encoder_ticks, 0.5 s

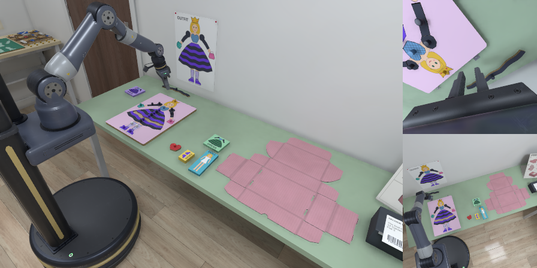R joints 4 59 65 -10 47 28, 655 -72 75, 16 -14 -98, 44 90 -5, 24. Torso joints 493. Base. Camera -288 -1034 763, 63 47 -61, 61 -79 2
2097,2715,2785,1938,2581,2363,24,493,0,0,2048

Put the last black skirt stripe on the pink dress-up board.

2106,2882,2465,2053,2730,2003,24,493,0,0,2048
